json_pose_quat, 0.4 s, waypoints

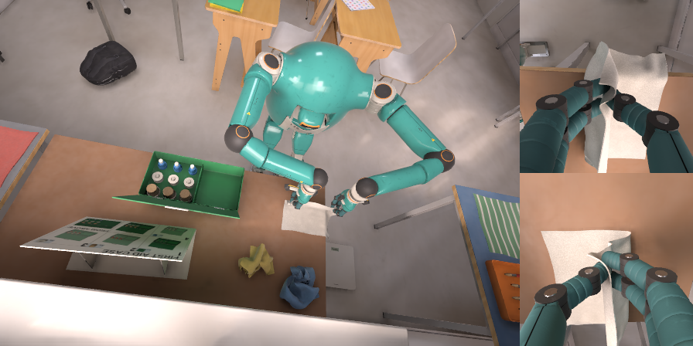R 472 -2 95, 2 -1 -100, -100 1 -2, 0, tips 0 -4 146, 12 4 147, -12 5 147. L 473 184 93, 3 0 -100, 100 0 3, 0, tips 0 5 147, 12 -4 148, -12 -5 148. Base. Camera 840 -290 1028, -45 12 -89, -11 98 18
{"right": {"position": [0.472, -0.002, 0.095], "rotation": [0.004, -0.704, 0.710, -0.014], "gripper": 0.000, "thumb": [0.000, -0.004, 0.146], "index": [0.012, 0.004, 0.147], "middle": [-0.012, 0.005, 0.147]}, "left": {"position": [0.473, 0.184, 0.093], "rotation": [0.012, 0.709, 0.705, 0.009], "gripper": 0.000, "thumb": [0.000, 0.005, 0.147], "index": [0.012, -0.004, 0.148], "middle": [-0.012, -0.005, 0.148]}, "base": [0.000, 0.000, 0.000]}

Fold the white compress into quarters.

{"right": {"position": [0.513, -0.003, 0.076], "rotation": [-0.006, -0.704, 0.710, -0.003], "thumb": [0.000, 0.015, 0.136], "index": [0.012, -0.012, 0.140], "middle": [-0.012, -0.009, 0.140]}, "left": {"position": [0.512, 0.185, 0.073], "rotation": [-0.001, 0.709, 0.705, 0.002], "thumb": [0.000, -0.014, 0.137], "index": [0.012, 0.011, 0.140], "middle": [-0.012, 0.010, 0.141]}}
